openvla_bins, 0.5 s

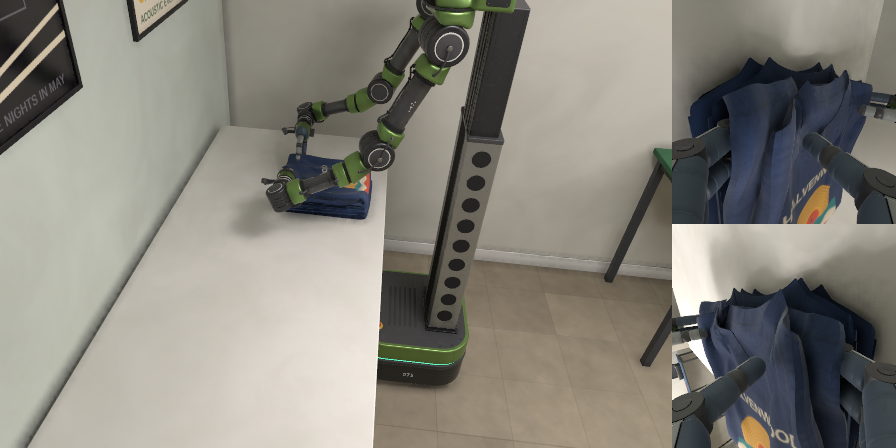R -147 -253 2156, -13 97 -19, 1 19 98, 32, tips 0 -24 145, 12 25 146, -12 26 146. L -169 -134 1992, 1 9 100, 13 -99 9, 32, tips 0 25 146, 12 -24 147, -12 -26 147. Base. Camera 1175, 5 -80 -59

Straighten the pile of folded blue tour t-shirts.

129 117 143 128 128 128 63 128 128 128 128 127 128 128 125 128 126 139 113 128 128 128 64 128 128 128 128 128 128 128 131 128 128 128 128
